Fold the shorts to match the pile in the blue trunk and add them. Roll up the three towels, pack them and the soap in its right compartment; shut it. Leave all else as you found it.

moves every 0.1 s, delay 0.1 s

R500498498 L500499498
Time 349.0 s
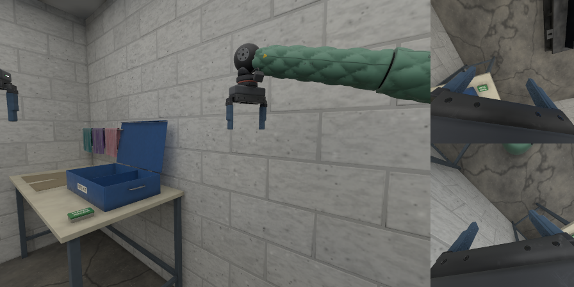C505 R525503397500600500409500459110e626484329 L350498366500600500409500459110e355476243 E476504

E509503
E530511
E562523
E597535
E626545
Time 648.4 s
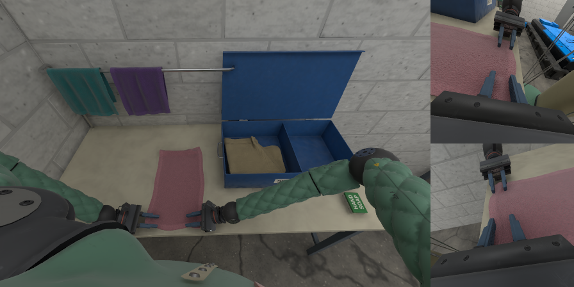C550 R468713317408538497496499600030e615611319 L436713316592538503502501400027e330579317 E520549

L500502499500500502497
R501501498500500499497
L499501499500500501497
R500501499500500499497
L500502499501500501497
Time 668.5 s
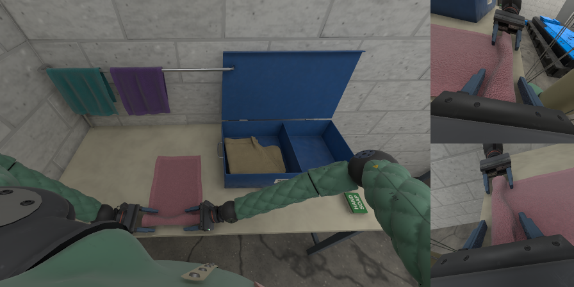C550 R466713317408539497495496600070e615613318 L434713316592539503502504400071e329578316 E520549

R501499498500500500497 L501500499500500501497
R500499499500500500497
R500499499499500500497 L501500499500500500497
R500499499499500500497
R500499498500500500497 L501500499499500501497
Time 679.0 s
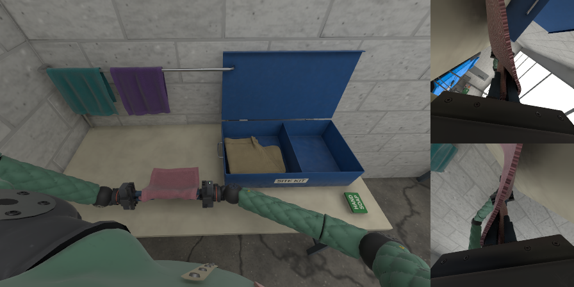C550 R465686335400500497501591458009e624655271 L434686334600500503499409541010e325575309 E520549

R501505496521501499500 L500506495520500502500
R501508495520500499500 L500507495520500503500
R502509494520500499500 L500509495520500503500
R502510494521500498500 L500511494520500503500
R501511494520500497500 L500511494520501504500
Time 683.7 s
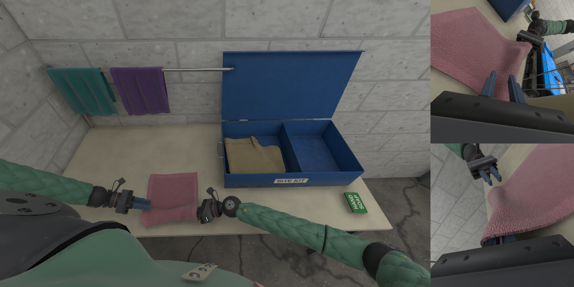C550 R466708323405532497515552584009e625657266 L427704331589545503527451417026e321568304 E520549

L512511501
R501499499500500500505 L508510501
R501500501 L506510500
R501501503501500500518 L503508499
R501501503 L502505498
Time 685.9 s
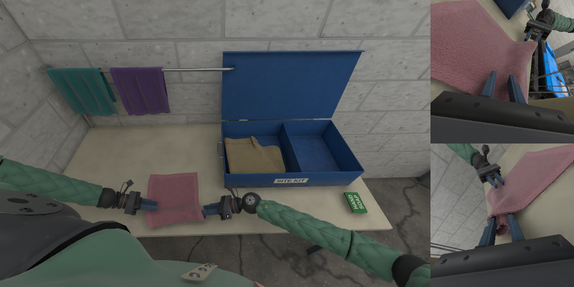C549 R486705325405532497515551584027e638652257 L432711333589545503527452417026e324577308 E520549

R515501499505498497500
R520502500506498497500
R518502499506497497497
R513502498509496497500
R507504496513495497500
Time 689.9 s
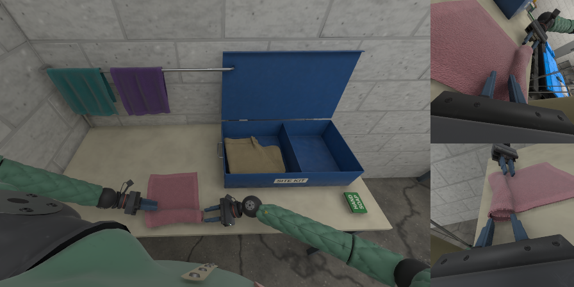C549 R488711322409541497497500600036e638653255 L432711333589545503527452417026e324577308 E520549

R501488497498501500500 L498491498498499500500
R501478496495503500500 L496482497496498500500
R501473497491505500500 L495476496493496500500
R500474497485507500500 L495475495489494500500
R501478499476510500500e506487515 L495478493483492498500
R501481502468513501500e505488515 L495481492477489496500
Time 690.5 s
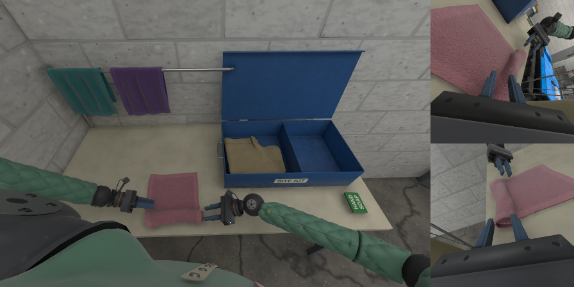C550 R488702320409541498503514599036e643648257 L430703331589546503532444424026e322569305 E520549

R500485503462516501500e503490514 L497485491472487495500
R500488503458518501500e502490514 L497487491468485495500
R500492501455519500500e502488516 L498490489465484494500
R501494501453519500500e502486518 L498492489463484495500
R500496500453519499500 L498494490461484496500
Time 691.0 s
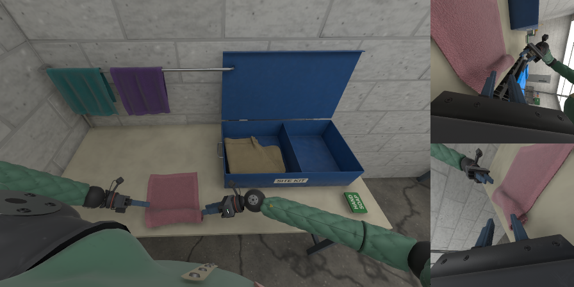C550 R488695322407538497528572564036e646641264 L428696327592540503539413470026e320564302 E520549

R499498500453519499500 L498496491460483498500
R497498500453519499500 L499498490459483499500
R497498500452519499500 L499498490458483499500
R496498499452519498500 L499497491457483498500
R496498499453519498500 L499498491457482499500
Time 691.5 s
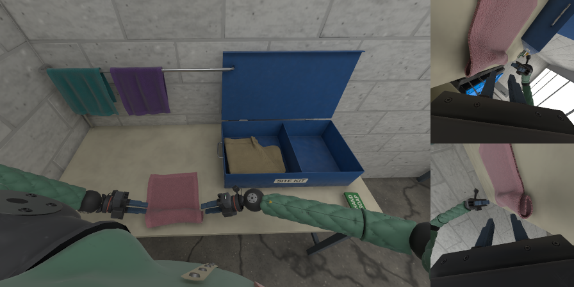C550 R487694323407537497537591478036e647633275 L427695323593538503532417546026e319563301 E520549

R496498499453519498500 L500498492457482499500
R496499499453518499500 L500498492457483499500
R495498499453518499500 L500498494456483498500
R495498498454518499500 L500499495456482498500
R495498499455518498500 L501499496457482499500
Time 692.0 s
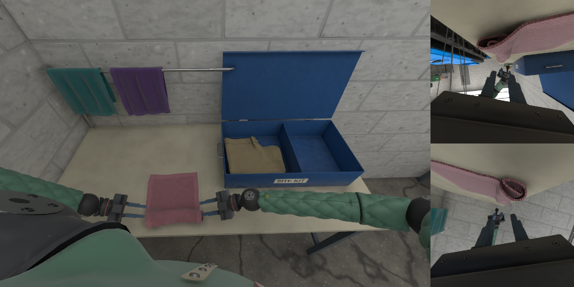C550 R485694323407537497518538409036e645622288 L426694319593537503507476597026e319562301 E520549

R494499498453519498500 L501498497455482499500
R494499499454518498500 L500498499455482499500
R494499498455518499500 L500499499456482499500
R494498499455518499500 L501499498456482499500
R493498498454518499500 L502499498455482498500
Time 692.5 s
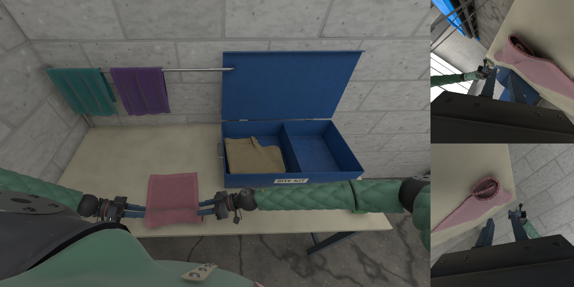C550 R482694323407537497486458410036e641614298 L426694319593538503476552582026e319562300 E520549

R492499499455518499500 L502499499455481498500
R492499499455518498500 L501499499455482499500
R492499498455518498500 L501498498455482499500
R492498498455518499507 L501498499455482499516
R492499498456518499500 L503499499456482499500
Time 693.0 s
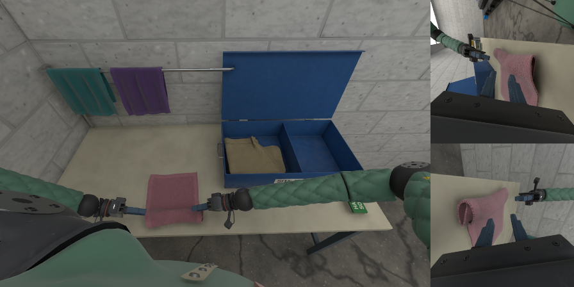C550 R477694323407538497464409478036e636609306 L427694319593538503462592509026e319562300 E520549

R492499498456518498533 L505500499457482499540
R493500498455518498500 L507501498457482499530
R493501498456518498531 L508501499458482500527
R492502499456518498500 L509502499459483500500
R492505499457518498500e477486522 L510505499461484500500
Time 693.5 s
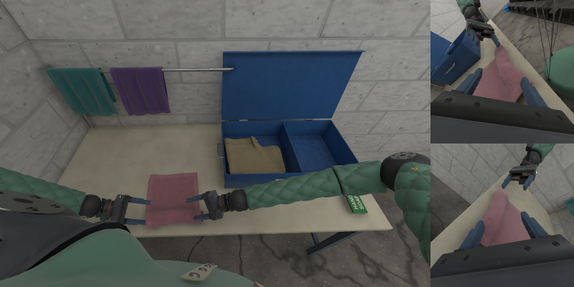C550 R473695322408538497468427561089e630607312 L429695319592538503474568432090e320563301 E520549

R492510498462516498500e473487523 L510510499466485499500e505515511
R493513499469514498500 L509513499472487499500
R495513499479509499500 L507514499479490499500
R497510498488505500500 L505511499487495500500
R498507499494503500500 L503508498494498500500e507508513
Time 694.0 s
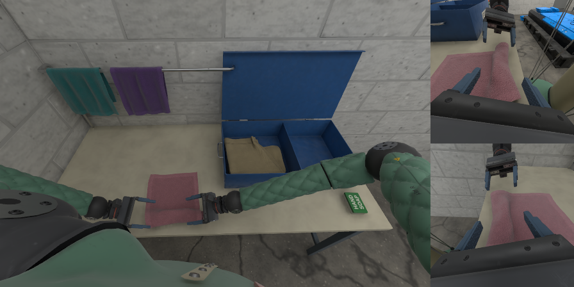C550 R470700322408539497488478597090e622604318 L434700319592539503494521402090e322569304 E520549

R498508497494502500500 L504507498495498500500e509507517
R498507498494502500500 L503507499495497500500e510505520
R499504499 L502505500496498500500
R500502499 L500502500
R500499499
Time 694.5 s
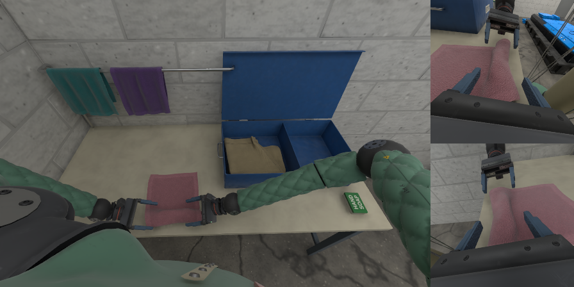C550 R468704322408539497492489599090e618605320 L435704319592539503498512401090e325572310 E520549

hold
R500498498500501500500
hold
R501501498 L501500499
R500504498499500500500 L502504499499499500500
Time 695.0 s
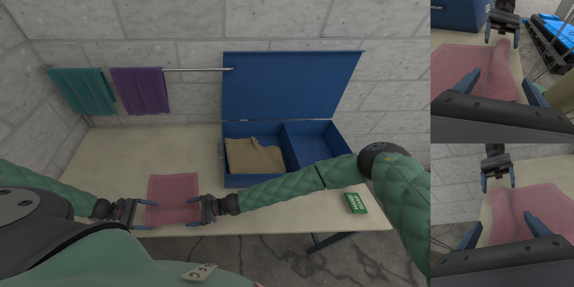C550 R468704322408539498493489599090e619606319 L434704319592539503498511401090e325572310 E520549

R500508498498500500500 L503508498498499500500
R500509498498501500500 L503510498497499500500
R500510498498501500500 L503510498
R501510497498501500500 L503510498498499500500
R500509497498501500500 L503509498498499500500
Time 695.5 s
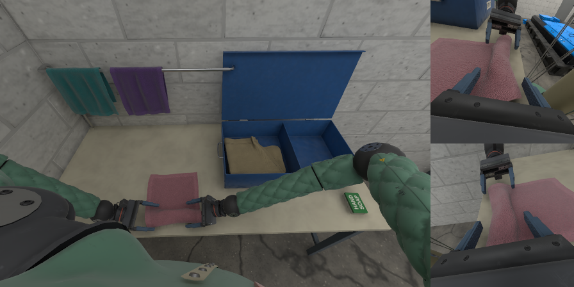C550 R468709321408539497494492599090e616607320 L435709318592539503500508400090e327575313 E520549

R500510496498501500500 L503509498498499500500
R500507497498501500500 L502507498498499500500
R500503498 L501504499
R500500499
hold
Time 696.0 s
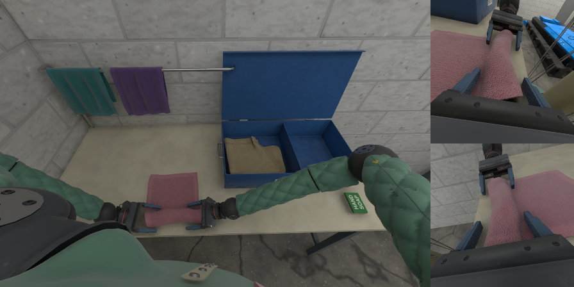C550 R468713321408539497495495600090e614609320 L436713318592538503501504400091e329579316 E520549

R500499499500500500497 L501500499501500501497
hold
hold
R501499499500500500497 L501500499501500501497
hold
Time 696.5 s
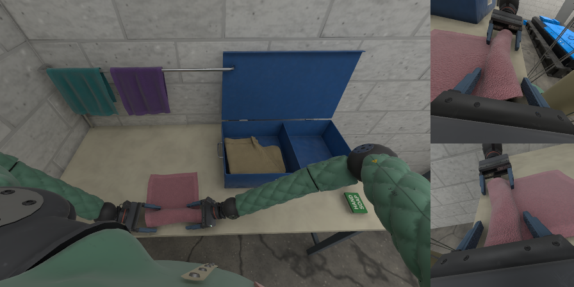C550 R468713321408539497495496600087e613609320 L436713318592539502501504400088e329579316 E520549

R501499499501500500497 L500500500501500500497
hold
R501499498500500500497 L501500500501499501497
hold
R500499499500500499497 L501500500501500501497
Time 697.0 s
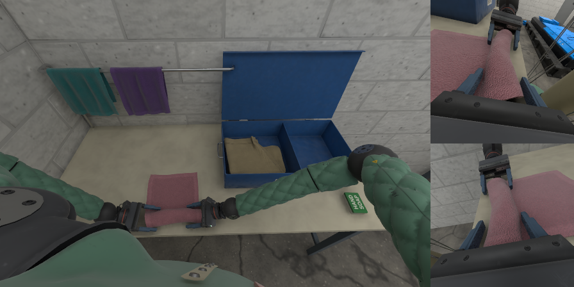C550 R468713321408538497495495600078e613609320 L436713318592539502501504400080e329579316 E520549

hold
R500499499500500500497 L501499500501500500497
hold
R500499498500500500497 L501500499501500500497
hold
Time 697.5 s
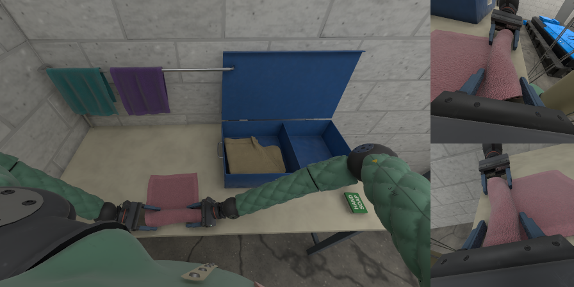C550 R468713321408539497495496600073e613609320 L436713318592539502501504400075e329579316 E520549

R501499498500500500497 L501500498501499501497
hold
R500498499501500500497 L501500499500500501497
hold
R500499498500500500497 L501499499501500500497
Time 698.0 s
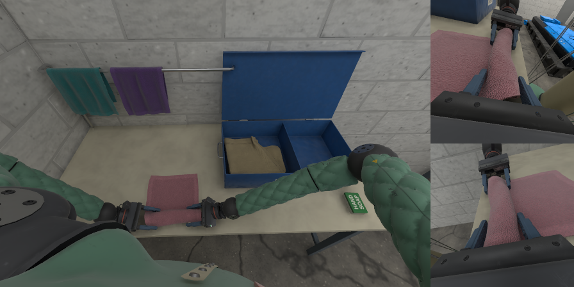C550 R468713321408539497495495600064e614609320 L436713318592539503501504400066e329579316 E520549

hold
R500499499500500500497 L500499499500500500497
hold
R501499498500500500497 L501499499500500501497
hold
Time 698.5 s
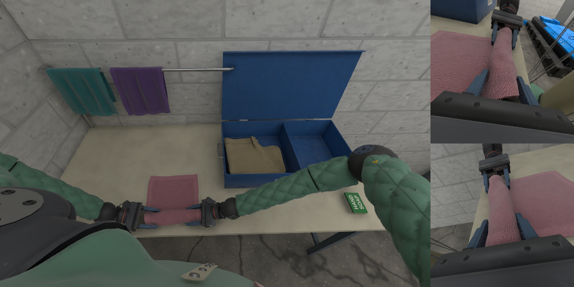C550 R468713321408539497495495600058e614609320 L436713318592539503501505400060e329579316 E520549

R501499499500500500497 L501499498500500500497
R500499499
R500499499500500500497 L500500498500500500497
hold
R500499498500500500497 L501499499500500500497
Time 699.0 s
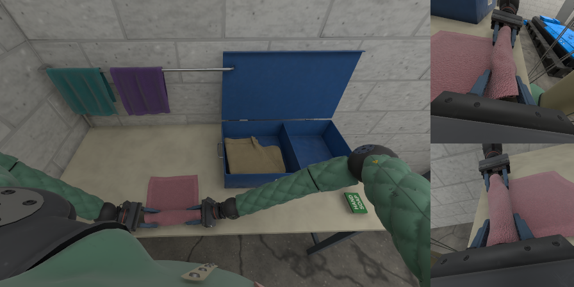C550 R468713321408539497495495600049e614609320 L436713318592539503501505400052e329579316 E520549

hold
R501499498500500500497 L501499499500500501497
hold
R500499499500500500497 L500500498500500500497
R500499499
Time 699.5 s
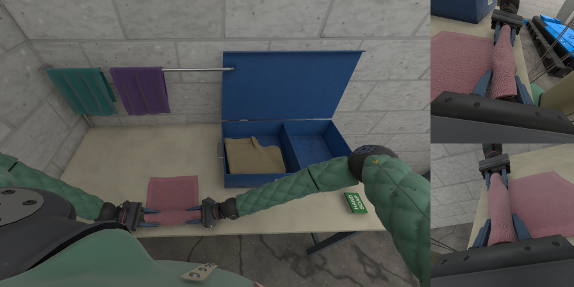C550 R468713321408539497495495600043e614609320 L436713318592539503501505400046e329579315 E520549

R500499498500500500497 L501499498500500500497
hold
R500499498500500499497 L501500499500500501497
hold
R501499499500500500497 L500499499499500500497
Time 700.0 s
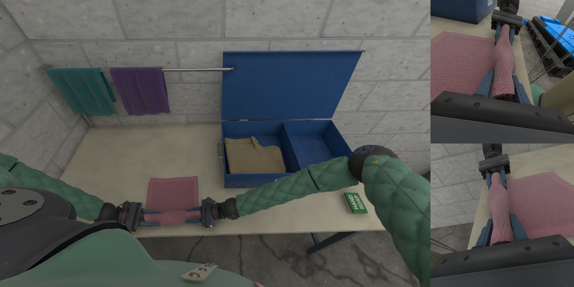C550 R468713321408539497495495600035e614609320 L436713318592539503501505400038e329579315 E520549

hold
R500499499500500500497 L501500499500500501497
hold
R500499498500500500497 L501500498500500500497
hold
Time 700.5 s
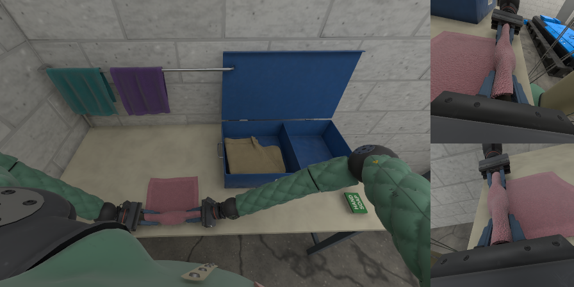C550 R468713321408539497495495600030e614609320 L436713318592539503501505400032e329579315 E520549

R501499499500500500497 L500500498500500500497
L500500498500500501500
R500499499500500500497 L500500498500500501497
R500499498
R500499498500500500497 L501500499499500501497
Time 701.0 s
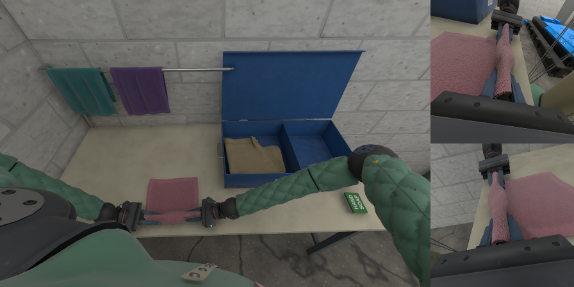C550 R468713321408539497495495600024e614609320 L436713318592539503501505400025e329579315 E520549

hold
L501500498500500500497
hold
R501499499500500500497 L500500498500500501497
L500500499
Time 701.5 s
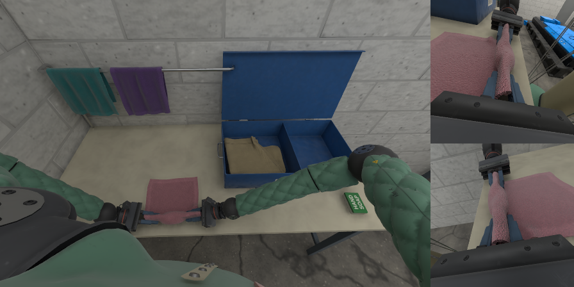C550 R468713321408539497495495600023e614609320 L436713318592538503501505400022e329579316 E520549

R500499498500500499497
L500500499500500500497
R501499498500500500500
R501499499 L501500498500500501497
R500499499500500500497
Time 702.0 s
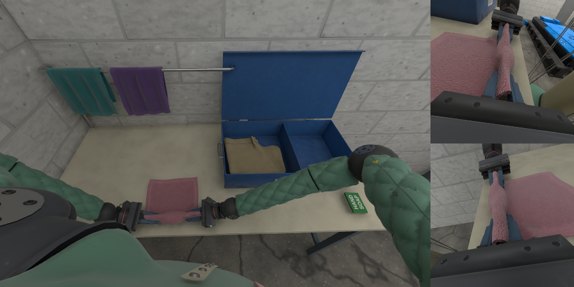C550 R468713321408539497495495600022e614609320 L436713318592538503501505400020e329579316 E520549

hold
hold
R501488500505498505500 L500488501504502496500
R501477502509497510500 L500478503509504491500
R500475504512496511497 L501475505513504489497
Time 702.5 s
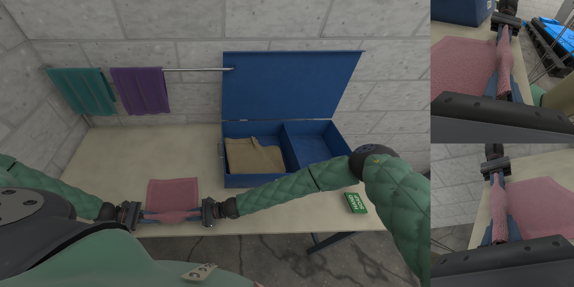C550 R468710321406535497493491599021e614609320 L436710319593535503500509400019e329579315 E520549

R499478505514496511500 L501478506515504489500
R499481506516496511497 L501481508517504490500
R499484507517496510500 L501483508517504492497e503501505
R500486507518496509497 L501486507518504493500
R500488506519497507500 L501488508519503494497
